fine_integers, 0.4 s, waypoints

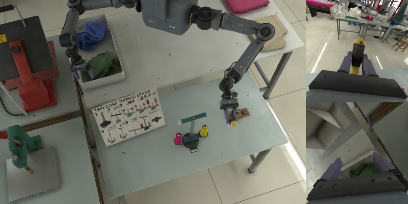R 484 -387 255, 17 28 -94, 27 -94 -23, 94. L 484 572 327, 83 45 -33, 48 -88 1, 32. Base. Camera 1349 538 1899, -45 -23 -86, -39 92 -4
48354,-38746,25497,-28418,-3534,-3006,9400,48384,57172,32676,-22794,-5839,-16269,3249,0,0,0

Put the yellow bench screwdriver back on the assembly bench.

48384,-38753,25510,-28416,-3533,-3010,9400,44860,62153,24650,-22174,-10507,-12070,0,4,-3,1
